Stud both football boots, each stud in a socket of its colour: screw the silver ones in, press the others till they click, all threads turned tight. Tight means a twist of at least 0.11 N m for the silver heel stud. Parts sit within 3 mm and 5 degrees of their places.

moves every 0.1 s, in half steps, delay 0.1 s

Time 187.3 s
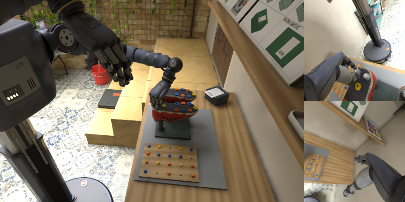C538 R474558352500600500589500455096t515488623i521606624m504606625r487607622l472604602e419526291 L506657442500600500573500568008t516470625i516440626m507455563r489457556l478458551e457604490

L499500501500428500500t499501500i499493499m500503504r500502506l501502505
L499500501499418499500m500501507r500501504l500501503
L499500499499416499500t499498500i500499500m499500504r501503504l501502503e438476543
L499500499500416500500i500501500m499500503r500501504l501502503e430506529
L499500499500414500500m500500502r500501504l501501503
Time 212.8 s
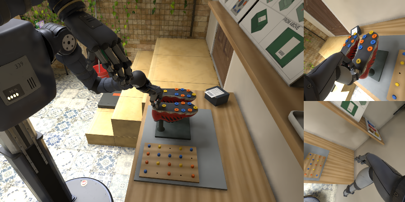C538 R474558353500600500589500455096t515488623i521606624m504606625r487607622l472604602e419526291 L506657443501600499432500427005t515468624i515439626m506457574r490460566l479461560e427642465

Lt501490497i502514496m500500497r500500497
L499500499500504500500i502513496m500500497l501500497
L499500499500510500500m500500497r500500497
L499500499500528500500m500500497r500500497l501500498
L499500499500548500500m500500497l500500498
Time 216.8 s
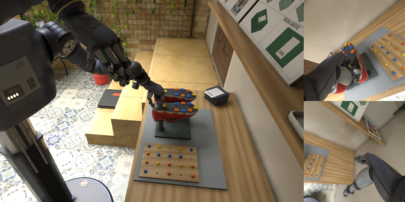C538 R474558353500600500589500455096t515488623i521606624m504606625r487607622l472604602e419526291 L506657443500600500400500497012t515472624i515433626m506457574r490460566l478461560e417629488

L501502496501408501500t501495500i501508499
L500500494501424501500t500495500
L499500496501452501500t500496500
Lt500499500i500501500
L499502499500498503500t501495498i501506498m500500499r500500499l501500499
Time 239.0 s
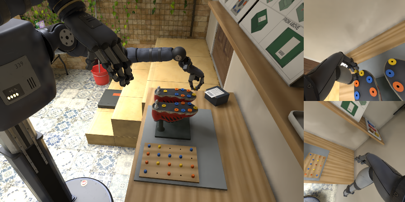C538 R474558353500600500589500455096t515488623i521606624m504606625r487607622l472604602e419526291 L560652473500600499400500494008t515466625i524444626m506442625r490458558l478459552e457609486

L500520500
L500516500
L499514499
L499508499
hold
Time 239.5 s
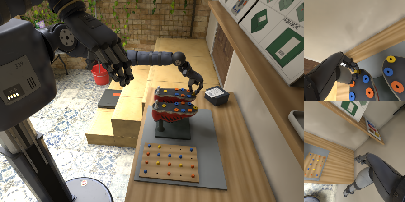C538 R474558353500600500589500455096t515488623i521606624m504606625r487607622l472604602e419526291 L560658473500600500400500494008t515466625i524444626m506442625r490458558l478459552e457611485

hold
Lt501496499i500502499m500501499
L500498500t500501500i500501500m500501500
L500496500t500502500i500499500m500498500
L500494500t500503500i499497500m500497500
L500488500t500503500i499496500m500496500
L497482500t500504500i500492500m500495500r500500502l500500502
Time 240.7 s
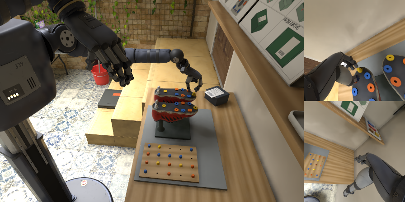C538 R474558353500600500589500455096t515488623i521606624m504606625r487607622l472604602e419526291 L557654474500600500400500494021t515471625i524435625m506436625r490459562l479461556e454610489

L497522500r500500502
L499532499
L497544500r500500502l501500501
L494544500t500499500i501497502r500501501
L494542500502500507500i501495503
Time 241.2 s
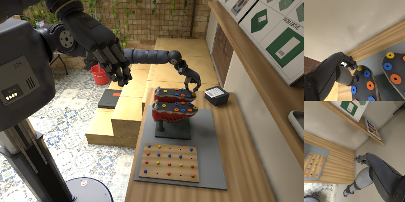C538 R473558352500600500589500455096t515488623i521606624m504606625r487607622l472604602e419526291 L557656475503600499400503494020t515472625i523439623m506436625r490459565l478461559e453611489

Li501495503
Li501494503
L494538500t500502500i502490503m500498500
L494516500i502489503
L494490497t500502500i502488503m500498500
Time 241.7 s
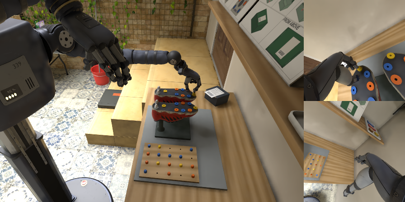C538 R473558352500600500589500455096t515488623i521606624m504606625r487607622l472604602e419526291 L557656475504600499400504493019t515471625i523439624m506435625r490460566l479461559e453611489

L497474486i502490502
L499466469i500498500
L495468442i499504499
L493476418i499505499
L493490401i499504499
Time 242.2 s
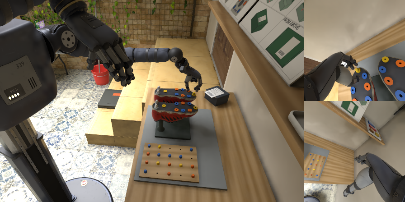C538 R474558353500600500589500455096t515488623i521606624m504606625r487607622l472604602e419526291 L556650468500600500400500494027t515473625i524429626m506433625r490460566l479461559e454610489

L494502394
L495512393
L494516391500498500500
L491522391
L493526393
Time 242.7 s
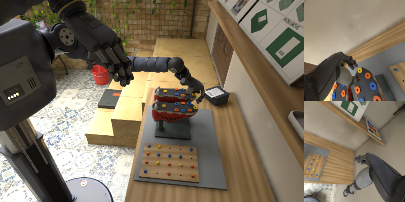C538 R474558353500600500589500455096t515488623i521606624m504606625r487607622l472604602e419526291 L553651440500600500400500493025t515473625i523433626m506433625r490460566l479461559e459617477

L493532395e519528440
L494542400e516526437
L494550405
L494556408500498500500
L494564411
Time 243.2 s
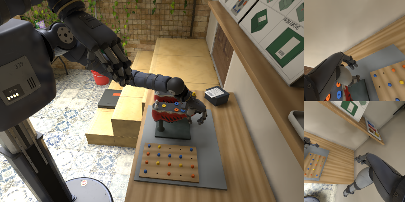C538 R474558353500600500589500455096t515488623i521606624m504606625r487607622l472604602e419526291 L551661412500600500400500493025t515473625i523433626m506433625r490460566l479461559e464625460

L493572415
L493578424
L495582434
L496582449499498499500
L497576463
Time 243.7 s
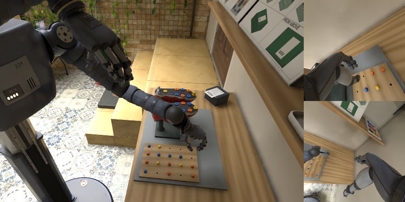C538 R474558352500600500589500455096t515488623i521606624m504606625r487607622l472604602e419526291 L549681390500600500400500492025t515473625i523433626m506433625r490460566l479461559e463631440

L498560479
L498540490
L500520497
L500506500
hold
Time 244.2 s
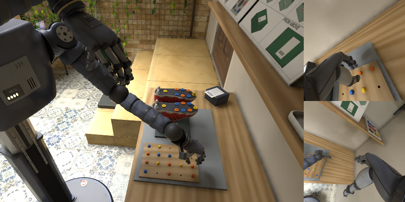C538 R474558353500600500589500455096t515488623i521606624m504606625r487607622l472604602e419526291 L549695384500600500400500491025t515473625i523433626m506433625r490460566l479461559e462633432

hold
hold
L500516500
L501532501t500499500i500501500
L500534500t501495499i500503500m500502500r500500499
L500526500t500496500i500504500m500503500r500499500
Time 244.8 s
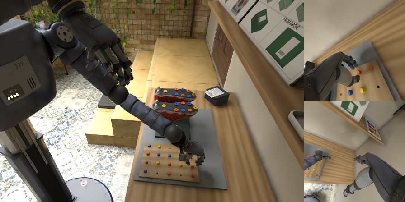C538 R474558353500600500589500455096t515488623i521606624m504606625r487607622l472604602e419526291 L549699384500600500400500491025t515473625i523433626m506433625r490460566l479461559e462633431

L500514500t500495500i500506500m500505500r500500501
L500506500i500506500m500505500r500500501
Lt500496500i500506500m500505500
Lt500495500i500506500m500505500
Lt500495500i500506500m500505500
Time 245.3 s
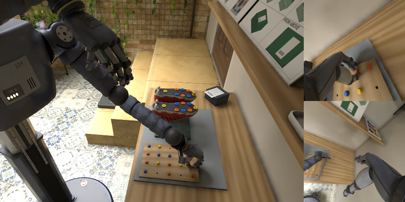C538 R474558353500600500589500455096t515488623i521606624m504606625r487607622l472604602e419526291 L549702384500600500400500491012t515467625i524441626m506440625r490460566l479461559e462633429

Lt500500499i500501499m500505500
Lt501496499i500504499m500501500
Lt501491497i499505498m500501498r500500498l500500499
Lt501489497i499506498m500502498r500500497l500500497
Lr500500497
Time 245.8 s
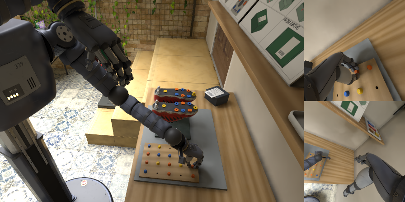C538 R474558353500600500589500455096t515488623i521606624m504606625r487607622l472604602e419526291 L549702384500600500400500491008t515467625i524444626m506443625r490460566l479461559e462633429

L499502501r500500497l501500497
L499494501t502491498r500500497
L499484501r500500497l501499498
L500466506500498500500e506496520
L500450511m500503499r500499497l500499498e506496528
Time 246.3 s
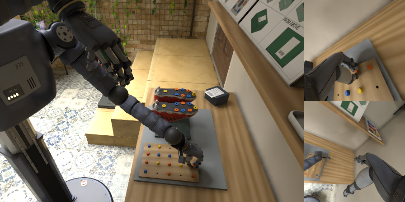C538 R474558353500600500589500455096t515488623i521606624m504606625r487607622l472604602e419526291 L549701385500600500400500491007t514465625i525444626m506443625r490460561l479460555e462633430

L502434521500498500500e503496537
L502422532499498501500
L502414547499496501500
L502412555i498506498r500499499l500499499
L502414564501498501500
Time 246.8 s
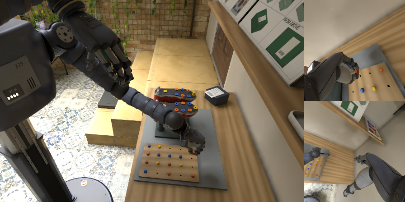C538 R474558353500600500589500455096t515488623i521606624m504606625r487607622l472604602e419526291 L549683392500600500401500488007t514465625i525444626m506443625r490459558l479459553e463632442

L503420572501496501500
L503426578
L504432582500496500500
L504438588
L504446593500498500500e495468568
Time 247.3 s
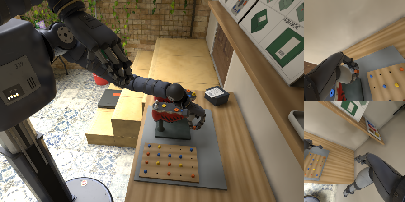C538 R474558353500600500589500455096t515488623i521606624m504606625r487607622l472604602e419526291 L551661412500600500401500485007t514465625i524444626m506443625r490458558l478458552e463627458

L503454598500496500500
L503460600
L503466603500498503500
L505472605501496501500
L505480605500496500500
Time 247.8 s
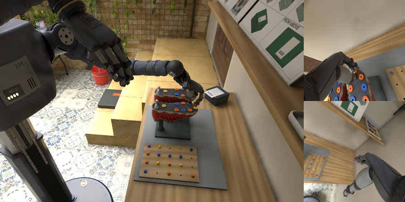C538 R474558353500600500589500455096t515488623i521606624m504606625r487607622l472604602e419526291 L552649439500600500402500483007t514465625i524444626m506443625r490458558l478458552e460618476

L503486606500496500500
L502492607
L503498606500498500500
L504506596500496500500
L503512581
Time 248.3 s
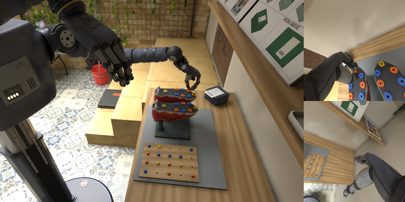C538 R474558353500600500589500455096t515488623i521606624m504606625r487607622l472604602e419526291 L553645468500600500402500480007t514465625i524444626m506443625r490458558l478458552e454610488

L501518554
L500518528
L500512511t503491498r499499500
L500504503
L500500500500498500500
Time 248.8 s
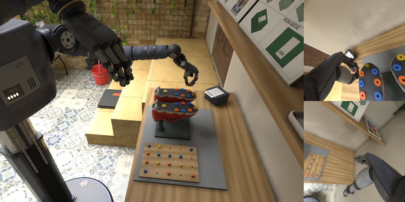C538 R474558353500600500589500455096t515488623i521606624m504606625r487607622l472604602e419526291 L554649481499600500402499478007t515465625i524444626m506443625r490458558l478458552e452609491

hold
hold
L497516497501500499500
L494530494
L496530496
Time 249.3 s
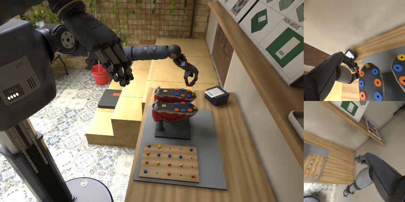C538 R474558353500600500589500455096t515488623i521606624m504606625r487607622l472604602e419526291 L554651481500600500403500478007t515466625i524444626m506443625r490458558l478458552e451610491

L499522499
L499518499
L499514501
L499508501
hold
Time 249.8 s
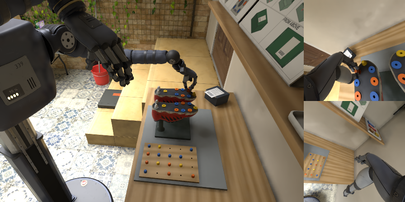C538 R474558353500600500589500455096t515488623i521606624m504606625r487607622l472604602e419526291 L554657481500600500403500478007t515465625i524443626m506443625r490458558l478458552e450612490

hold
Lt501496499i499503499m500501499
L500500500t500501500i500501500m500501500
L500498500t500502500i500499500m500499500
L500496500t500503500i500497500m500497500
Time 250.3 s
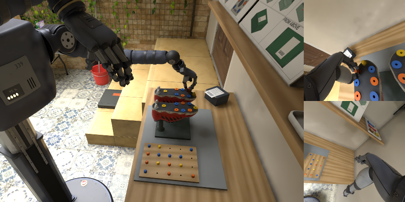C538 R474558353500600500589500455096t515488623i521606624m504606625r487607622l472604602e419526291 L554657481500600500403500478009t515466625i524443626m506443625r490458558l478458552e450612490

L499488499t500503500i500496500m500496500
L497482500t500505500i500492500m500492500r500500502l500501502
L490482502i499494499m500495500r500500503l500502503
L482484505t500502499i499497499r500502506l500501502
L479492505t500500499l501502503
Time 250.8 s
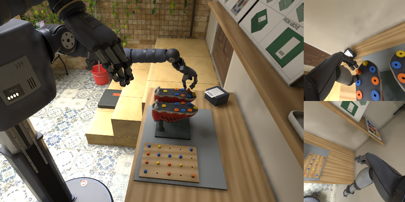C538 R474558353500600500589500455096t515488623i521606624m504606625r487607622l472604602e419526291 L553654481500600500403500478022t515472625i524435626m506435625r490458559l478460554e450611491

L482504505l501502503
L489514503r500500502e487500507
L497522500r500500502l500500502
L499532499
L496544499
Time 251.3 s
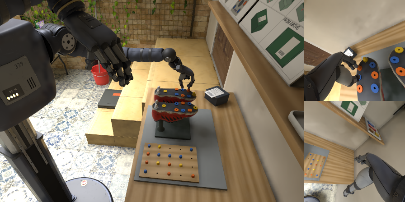C538 R473558353500600500589500455096t515488623i521606624m504606625r487607622l472604602e419526291 L549654482501600500403501478021t515472624i523436625m506435625r490460565l479462558e446611493

L494546500l501499501
L494544500i501497502
hold
Ll500500501
L493538499t500502500i502493503m500498500
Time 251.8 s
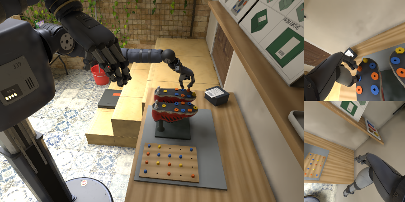C538 R473558352500600500589500455096t515488623i521606624m504606625r487607622l472604602e419526291 L550655482504600500403504477020t515472624i523438624m506435625r490460566l479461559e446612493

L493516499i502492503
L494490497i502491503
L500476486i502493502
L502466469500502503500i500498500
L500468442500504500500i499503499
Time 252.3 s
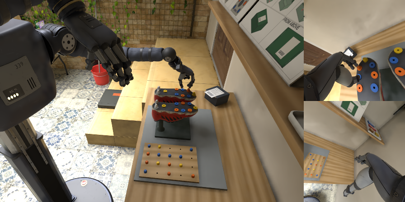C538 R474559353500600500589500455096t515488623i521606624m504606625r487607622l472604602e419526291 L549652481501600500403501477027t515473624i525430627m506433625r490460566l479461560e446610494

L501476418500504500500
L503488405500506500500
L507498401500506500500i500501499
L507506401500506500500
L507508401500506500500
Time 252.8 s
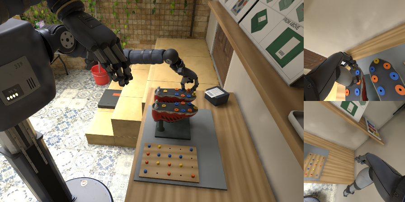C538 R473558352500600500589500455096t515488623i521606624m504606625r487607622l472604602e419526291 L550647459500600500402501482026t515473624i524433626m506433625r490460566l479461560e452613488

L504514401500506500500
L503518400500506500500
L503526402500508500500
L504536407500508500500
L506548414500506500500
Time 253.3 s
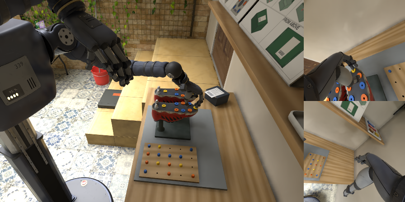C538 R474558353500600500589500455096t515488623i521606624m504606625r487607622l472604602e419526291 L551652432500600501401500488026t515473624i524433625m506433625r490460566l479461560e460620473

L504560424499506499500
L503574436499506499500
L502584449500506500500
L501590465500506500500
L500596477499506499500
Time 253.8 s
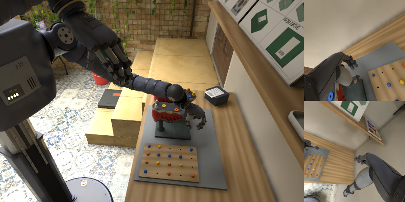C538 R474558353500600500589500455096t515488623i521606624m504606625r487607622l472604602e419526291 L552670413500600501400500494026t515473624i524433625m506433625r490460566l479461560e461628458

L500594489499506499500e491514480
L500584494500506500500
L501562499500504500500
L499542499
L500520500
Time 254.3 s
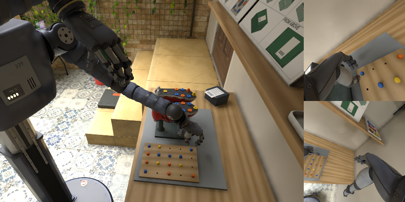C538 R474558353500600500589500455096t515488623i521606624m504606625r487607622l472604602e419526291 L552693409500600500400500499026t515473624i524433625m506433625r490460566l479461560e460632452

L499508501
hold
L500500500500502500500
L500498500
hold
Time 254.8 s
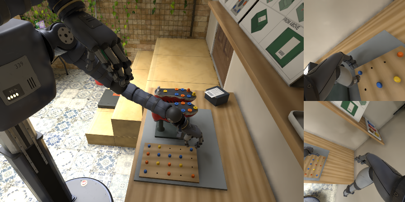C538 R474558353500600500589500455096t515488623i521606624m504606625r487607622l472604602e419526291 L552696409500600500400500500026t515473624i524433625m506433625r490460566l479461560e460632451

L500502500
L500514500
L499526499t500497500i500503500m500502500
L499530499i499501500l500500499
L501526499t500498500i500502500m500503500l501500500
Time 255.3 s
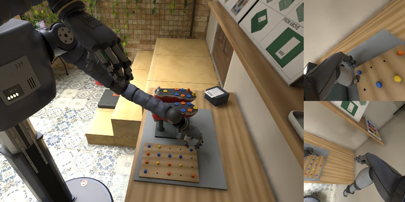C538 R474558353500600500589500455096t515488623i521606624m504606625r487607622l472604602e419526291 L552699409500600500400500500024t515473624i524434625m506434625r490460566l479461560e459632450

L500516500t500496500i500504500m500505500
L500506500m500505500
Lt500497500i500504500m500505500
Lt500496500i500504500m500505500
Li500504500m500505500
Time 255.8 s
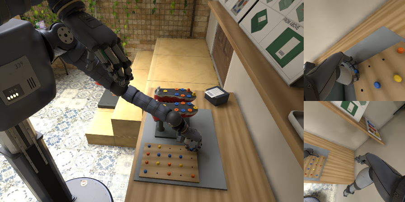C538 R474558353500600500589500455096t515488623i521606624m504606625r487607622l472604602e419526291 L552702409500600500400500500014t515468624i524439625m506440625r490460566l479461560e460633448

Lt500496500i500504500m500505500
Lt500501500i500504500m500500499
Li500505500m500499499
Lt500495499i499501500m500503499
Lt501490498i499501499m500505499r500500498l500500498
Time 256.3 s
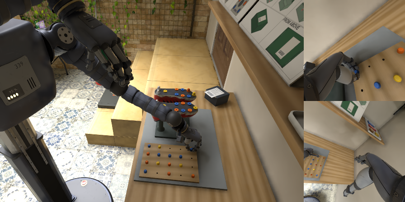C538 R474558353500600500589500455096t515488623i521606624m504606625r487607622l472604602e419526291 L552702409500600500400500500010t515468625i524444626m507443625r490460566l479461560e460633448

Lt501492498i499500499r500500497l500500497
L500494500
L500484500i499502499r500500497l500500498
L500466500500502500500l500499498
L499448501500504500500i500503499r500499498
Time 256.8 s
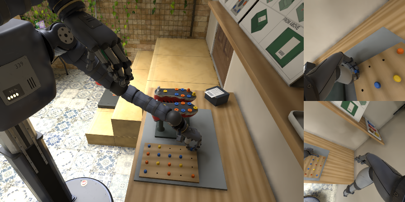C538 R474558353500600500589500455096t515488623i521606624m504606625r487607622l472604602e419526291 L552701409500600500400500500008t515466624i524443625m507444626r490460563l479461557e460633448

L499428504500504500500r500499498l500499498
L500414506500504500500r500499498
L502404510499504501500t500493498m499505498
L502402516499504501500r500499498e513472544
L500402525500506500500t500492498i499503499l500499499e512466548
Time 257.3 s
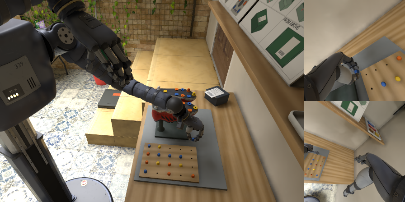C538 R474558353500600500589500455096t515488623i521606624m504606625r487607622l472604602e419526291 L552681410500600500400500504008t515466624i524443625m507444626r490459560l478460554e460629457

L499406538500506500500
L500414555500504500500r500499499
L498428571500504500500
L499442582499506501500
L499454591500506503500
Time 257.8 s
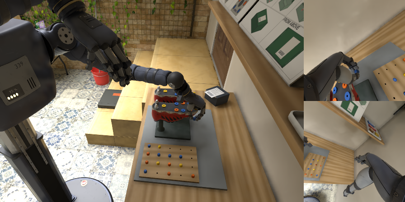C538 R474558353500600500589500455096t515488623i521606624m504606625r487607622l472604602e419526291 L552657423501600500400501508008t515466624i524443625m506444626r490457558l478459553e462620471

L500464595500504500500
L500472598500504500500
L499478602500506500500
L499484602500506500500
L499494593
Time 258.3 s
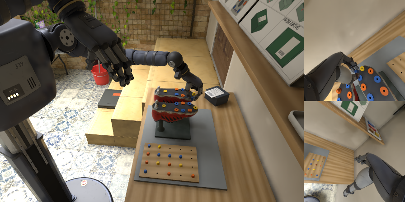C538 R474558353500600500589500455096t515488623i521606624m504606625r487607622l472604602e419526291 L552647449500600500401500514008t515466624i524443625m506444626r490457558l478459553e456609488

L500504581500502500500
L501514554500502500500
L499518530501502501500
L500512511
L500506503
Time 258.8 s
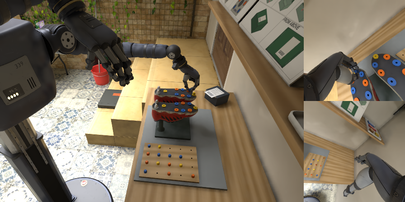C538 R474558353500600500589500455096t515488623i521606624m504606625r487607622l472604602e419526291 L552649467500600500401500516008t515466624i524443625m506444626r490457558l478459553e452604494

Lt499493498m500505497l501500499
hold
hold
L499516499
L499530499499502499500
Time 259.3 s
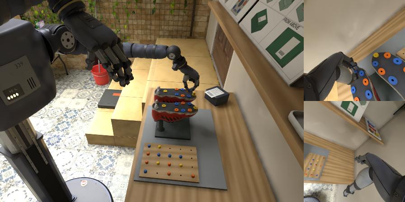C538 R474558353500600500589500455096t515488623i521606624m504606625r487607622l472604602e419526291 L552649468500600500401500516008t515466624i524443625m506444625r490457558l479459552e452604494

L497530500
L500520500
L500516500
L499514499
L499508499
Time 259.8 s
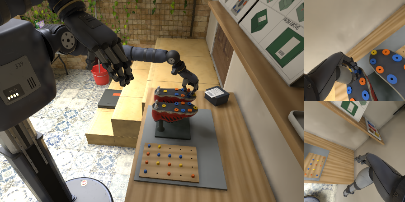C538 R474558353500600500589500455096t515488623i521606624m504606625r487607622l472604602e419526291 L552656468500600500402500517008t515466624i524443625m506444625r490457558l479459552e451607493

hold
hold
L499500501t499495498i500502499m500505498
L499498501t500498500i500501500m500502500
Lt500501500i500499500m500499500
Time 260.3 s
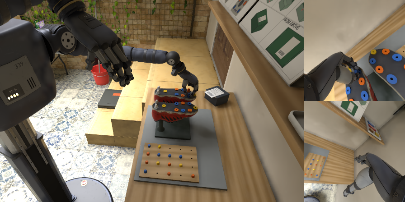C538 R474558353500600500589500455096t515488623i521606624m504606625r487607622l472604602e419526291 L552657468500600499402501517008t515466624i524443625m507444625r490457558l479459552e451607493

L499494499t500502500i500498500m500498500
L499488499t500504500i500497500m500497500
L499482501t500505500i500496500m500496500
L492482506t500503500i500495500m500494499r500502503l500501503
L485486510r500502504
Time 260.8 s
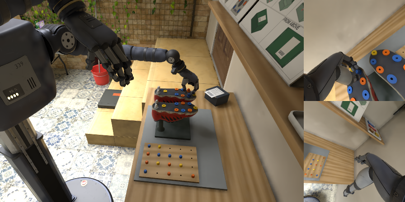C538 R474558353500600500589500455096t515488623i521606624m504606625r487607622l472604602e419526291 L552654468501600499401501517018t515471624i524438625m507439626r490457558l479459552e451606493

L482494513r500500504
L483502512r500500504l500500502
L489512506
L496522501l500500502
L500530500r500500502
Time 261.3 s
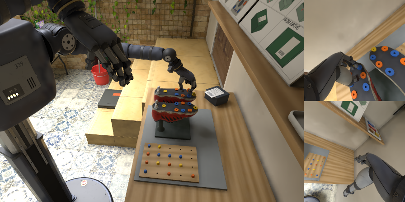C538 R474558353500600500589500455096t515488623i521606624m504606625r487607622l472604602e419526291 L548654471501600499402501517021t515471624i524436625m507435625r490459564l478460556e447605497

L499542499i500498501l500500502
L497542500r500501501
L494540503i500495502r500501501
Li501493503l501501501
Li501492503
L493534504t500502500i501489503m500498500
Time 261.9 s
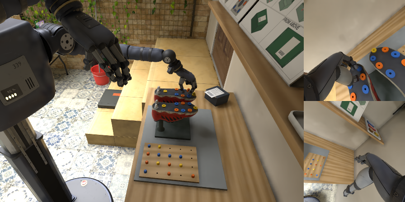C538 R473558352500600500589500455096t515488623i521606624m504606625r487607622l472604602e419526291 L549655470504600498402504517019t515471624i523440623m507435625r490460566l478460559e447606496

L493512504i501487504
L493490502i501487503
L491476492i501489502
L483466478i501498500
L460468455501498501500i500505499
